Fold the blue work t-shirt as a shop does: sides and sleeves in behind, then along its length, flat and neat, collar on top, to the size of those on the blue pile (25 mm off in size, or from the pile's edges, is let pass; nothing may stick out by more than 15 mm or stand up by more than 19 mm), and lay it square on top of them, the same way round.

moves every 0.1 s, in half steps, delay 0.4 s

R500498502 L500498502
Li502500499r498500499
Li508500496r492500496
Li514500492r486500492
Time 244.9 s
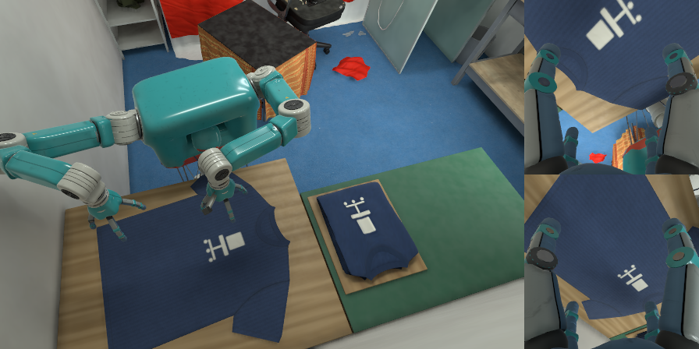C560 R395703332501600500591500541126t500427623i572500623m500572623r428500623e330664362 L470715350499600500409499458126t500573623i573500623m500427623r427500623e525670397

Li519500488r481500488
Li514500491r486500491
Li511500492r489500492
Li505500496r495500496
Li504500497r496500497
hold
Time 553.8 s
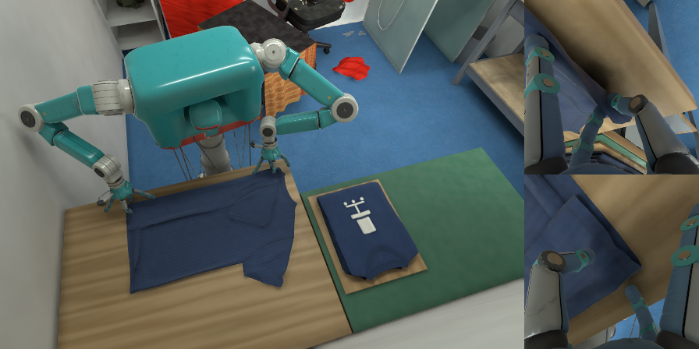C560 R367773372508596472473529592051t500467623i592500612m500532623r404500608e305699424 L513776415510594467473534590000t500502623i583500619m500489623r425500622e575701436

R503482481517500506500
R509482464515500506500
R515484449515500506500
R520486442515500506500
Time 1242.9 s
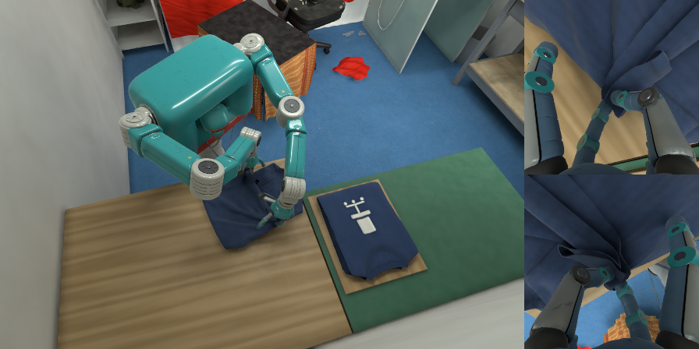C560 R486768411492600496456500590000t500496621i575500622m500507625r424500622e460685353 L515768353476596483455505589000t500508620i575500622m500496624r425500622e526705434

R516498512 L518498511502502498500
R518498511498498502500 L518498511
R518498511 L518496509
R518498511498500502500 L518496509502500500500
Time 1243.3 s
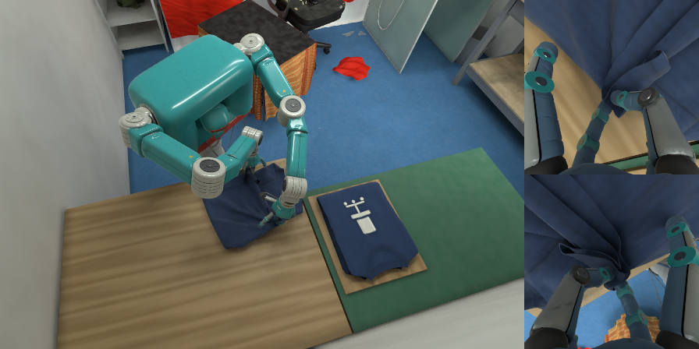C560 R488768412492600496457500590000t500496621i575500622m500507625r424500622e462686356 L517768354476596483455505589000t500508620i575500622m500496624r425500622e528705435

R520498511 L518498509
R518498509498500502500 L518498509
R518498509 L518498511502500498500
R518498511 L518496511
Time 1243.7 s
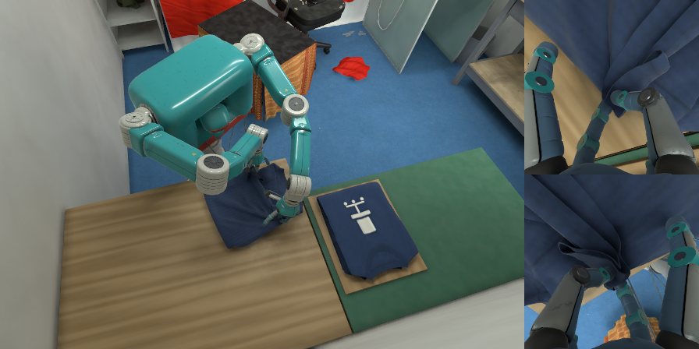C560 R491768414490599495456500590000t500496621i575500622m500507625r424500622e464687359 L520768356477596484456505590000t500508620i575500622m500496624r425500622e530705436

R518496511498500502500 L518496509
R516496510 L516498510
R513498508 L513498508
R509498507 L509498505502500498500
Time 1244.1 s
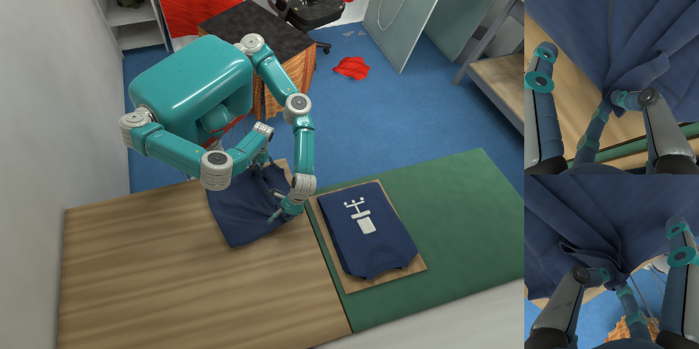C560 R495768416488599494456500590000t500496621i575500622m500507625r424500622e466688362 L525768358478596485456504590000t500508620i575500622m500496624r425500622e533704437

R505498503 L503498504
hold
hold
hold
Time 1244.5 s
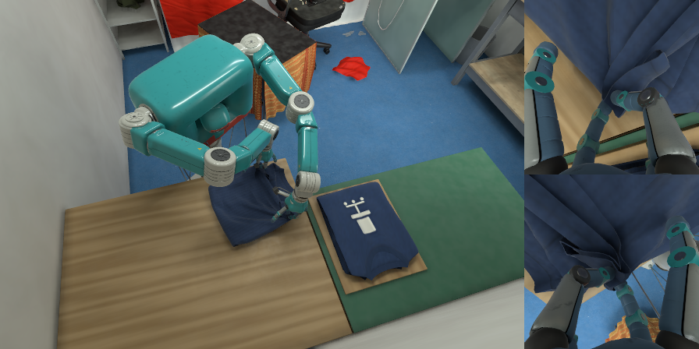C560 R499768418487599493456500590000t500496621i575500622m500507625r424500622e468689366 L528768360478596485456504590000t500508620i575500622m500496624r425500622e535704439

hold
hold
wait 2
R498494500 L498492502
R496488501502500498500 L496488501498500500500
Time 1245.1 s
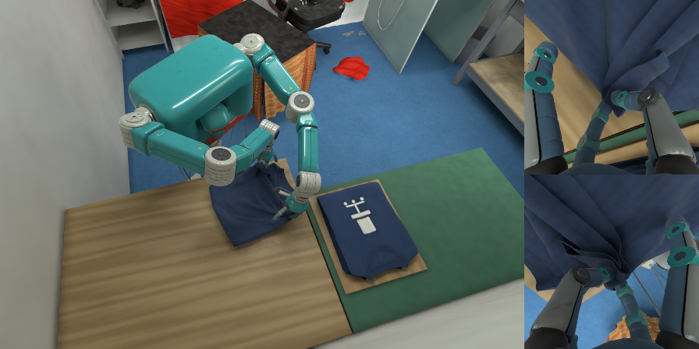C560 R500768419487599493456500590000t500496621i575500622m500507625r424500622e468689366 L529768360479597486456504590000t500508620i575500622m500496624r425500622e535704439

R494480499503500495500 L494480499496500499500
R490474498505500493500 L492474499495498497500
R485466496507500491500 L488466500493498495500
R485460494508500489500 L484458498491498495500
R483456492510500488500 L481456497491498495500
R481456493510502488500e470470462 L479456495491498495500
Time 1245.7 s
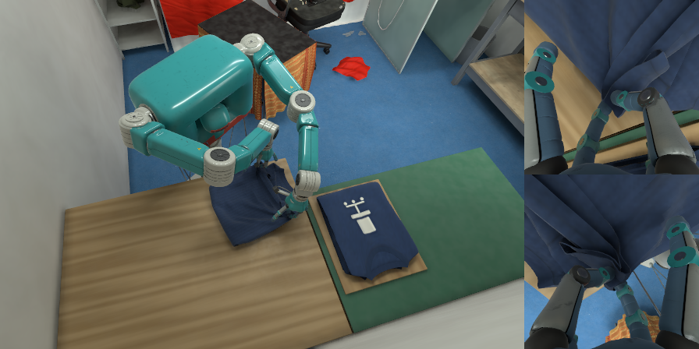C560 R499766418488599494456500590000t500496621i575500622m500507625r424500622e468687365 L528766360479597484456505590000t500508620i575500622m500496624r425500622e536703440

R478458491510502486500e468468464 L479456493491498495500
R478458491508500487500 L481458495491498495500
R478458491508500487500 L479460495491500493500
R478458491510500486500 L477458493491500493500
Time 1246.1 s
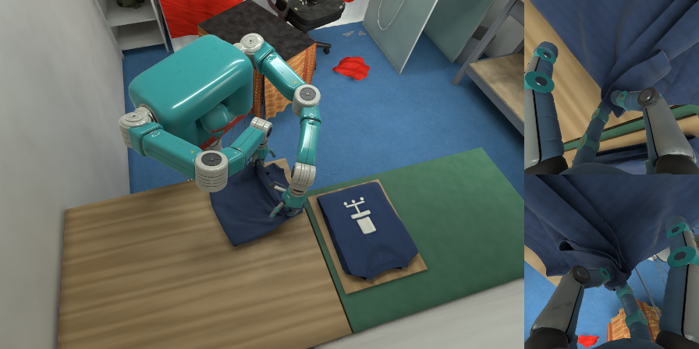C560 R496757417498600502456497590000t500496621i575500622m500507625r424500622e461680355 L525757359484596477455513588000t500508620i575500622m500496624r425500622e541697442

R476458489510500486500 L474458492491498493500
R474460490508500489500 L474460492491498493500
R474462490508500489500 L475462494491498495500
R476464489508500487500 L477462493491498495500
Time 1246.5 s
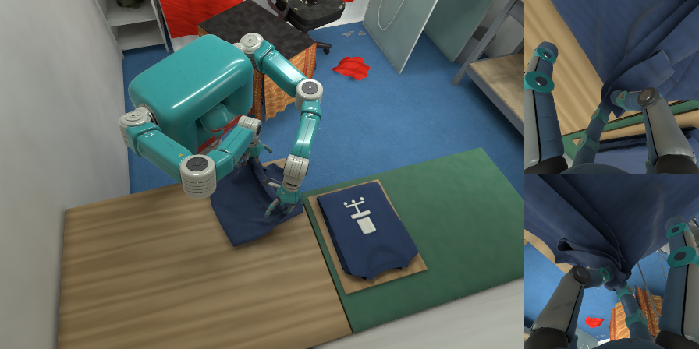C560 R492750415507599508456496590000t500496621i575500622m500507625r424500622e455676349 L521750357488595471455520587000t500508620i575500622m500496624r425500622e542693443

R478470491508500489500 L479468493493500495500
R481474493507500491500 L481474493495500495500
R487482496 L485482496495500497500
R493488497502500498500 L492488499
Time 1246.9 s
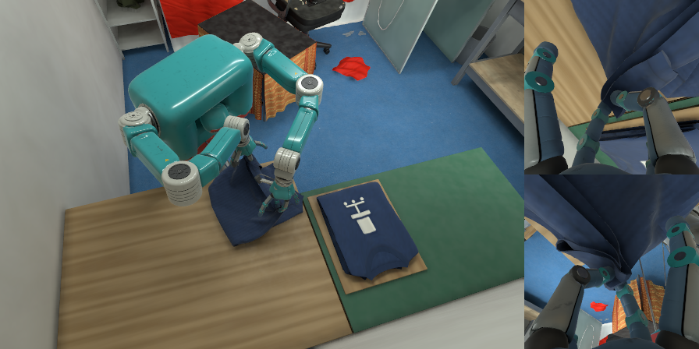C560 R487741412517598515456494589000t500496621i575500622m500507625r424500622e446672342 L516741355493593465455528585000t500508620i575500622m500495624r425500622e542687442

L498494500
hold
hold
hold
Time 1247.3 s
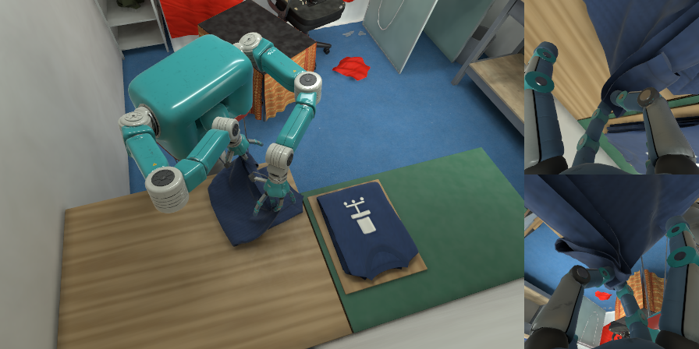C560 R484736410524595519455493589000t500496621i575500622m500507625r424500622e439670337 L512736353496592461456533583000t500508620i575500622m500495624r425500622e540684441

hold
L500496500
R502496500 L504496499500498498500 B498500499
R505496495 L508496497 B496500497
R507496495 L507496495 B494500495
R511498490 L511498492 B492500493
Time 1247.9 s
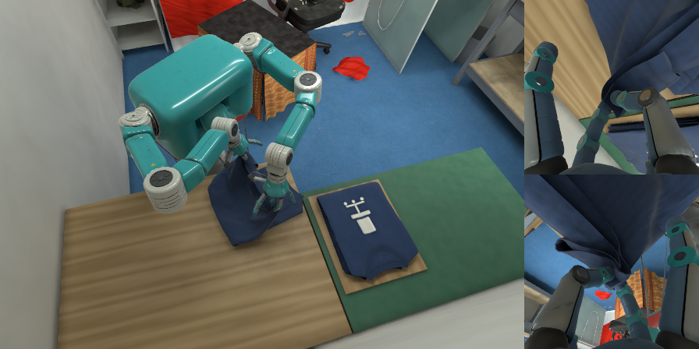C560 R483735410524595519455493589000t500496621i575500622m500507625r424500622e438670337 L512735353496592461455534583000t500508620i575500622m500495624r425500622e540684441

R515498490 L515498490 B490500492
R518498487500498498500 L519496489 B489500491
R520498487 L525496488500498500500 B487499490
R522498485500498500500 L528496486500496500500 B486499489
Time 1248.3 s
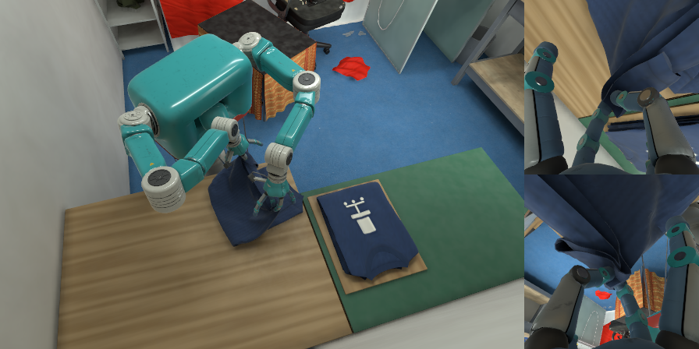C560 R484735410524595519456493589000t500496621i575500622m500507625r424500622e436670338 L512735353497592461455534583000t500508620i575500622m500495624r425500622e538684442

R522496487 L528494488 B485499488
R524496484500498500500 L530496487498498500500 B485498488
R526498484500496500500 L532498487498496500500 B484498487
R526498482 L530496485 B484498485
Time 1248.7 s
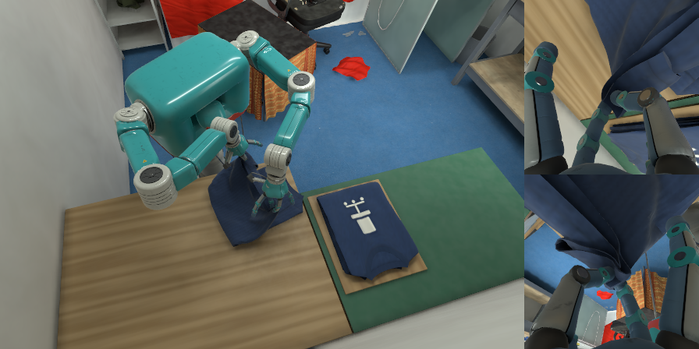C560 R483735409525595519456493590000t500496621i575500622m500507625r424500622e430671341 L511736352496592461456534584000t500508620i575500622m500495624r425500622e534684443

R524496482500498498500 L526494484500498498500 B485498483
R522496485500498498500 L526496484500498498500 B486498483
R522498487500498500500 L528498488500496500500 B486497483
R521498489500496500500 L527496492 B487497483
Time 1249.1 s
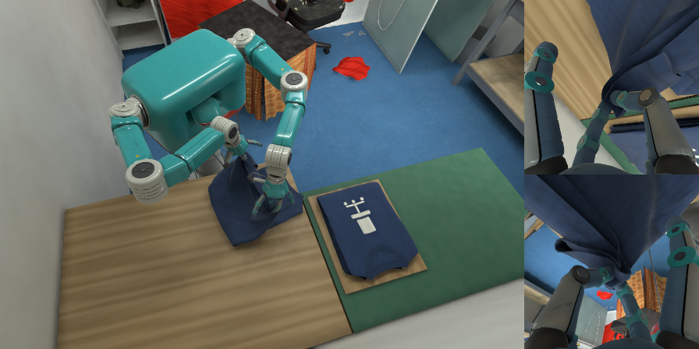C560 R483736409524595519456493590000t500496621i575500622m500507625r424500622e421673347 L511736352495592460456534583000t500508620i575500622m500495624r425500622e525686445

R517498491 L523494492500498498500 B489497483
R515498492 L517496493500498498500 B490497484
R513498494500498500500 L518498495 B492496486
R512496498 L516496502498496500500 B494496488
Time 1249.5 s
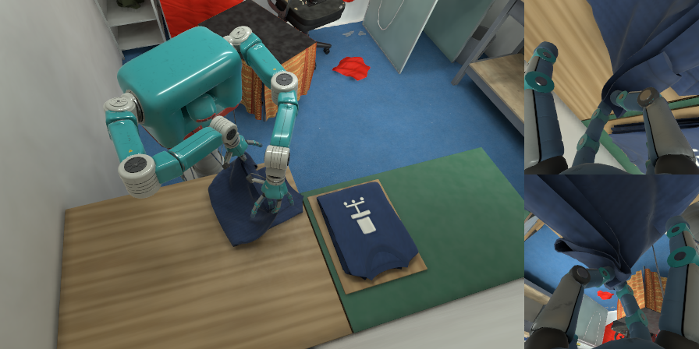C560 R483735409525595519457493590000t500496621i575500622m500507625r424500622e417674350 L511736352495592461456534583000t500508620i575500622m500495624r425500622e519686445

R508496501500498500500 L513498504 B496495492
R507496505500496500500 L515498508500496500500
R507496509 L516496512 B498495497
R507498509500496500500 L512496512500496500500 B498494498
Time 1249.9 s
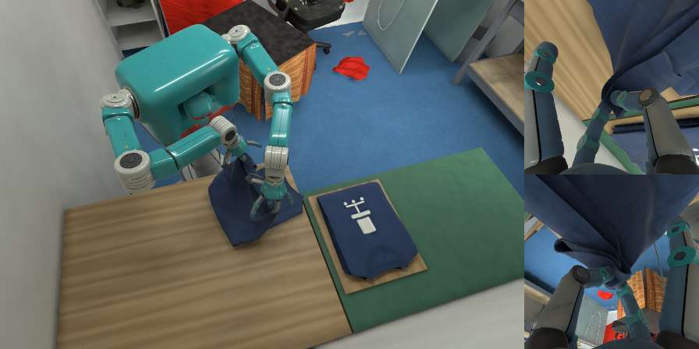C560 R482735409525595519457493590000t500496621i575500622m500507625r424500622e412675354 L510735351495592461458534584000t500508620i575500622m500495624r425500622e514687444

R505498507 L512496512 B498494496
R503498506500498500500 L509498509500498500500 B498494495
R503496506 L507498509500498500500 B498494493
R503496508500496500500 L508496511500498500500 B498494491
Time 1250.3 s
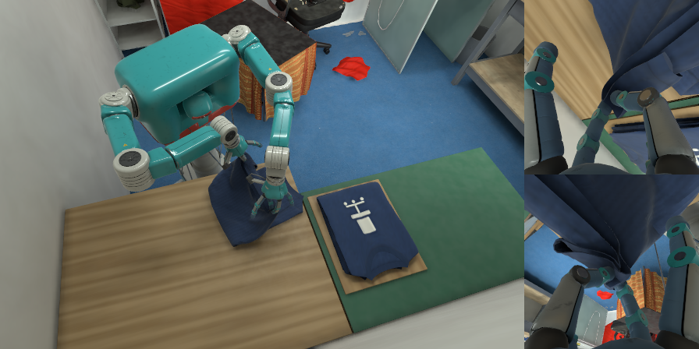C560 R483735409524595519457493590000t500496621i575500622m500507625r424500622e412676356 L511736351496592460457534583000t500508620i575500622m500495624r425500622e516687445

R505498507 L512496510500496500500 B497493489
R507498507500496500500 L514498512 B497493488
R507496509 L515498516500496500500 B497492485
R508496511500496498500 L517498516500496500500 B497492485
